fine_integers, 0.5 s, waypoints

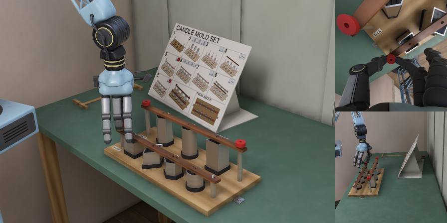R 372 -253 103, 1 1 -100, -85 -52 -1, 19, tips 0 -22 176, 30 95 176, 0 20 177, -30 95 177. Base. Camera -624 -1020 719, 77 47 -43, 50 -87 -5
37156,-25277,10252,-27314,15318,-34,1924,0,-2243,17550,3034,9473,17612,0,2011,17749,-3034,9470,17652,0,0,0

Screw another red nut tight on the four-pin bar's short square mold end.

37164,-25246,10115,-16314,26760,-98,473,0,-1187,17199,3034,9493,17590,0,458,17193,-3034,9434,17668,8,3,0
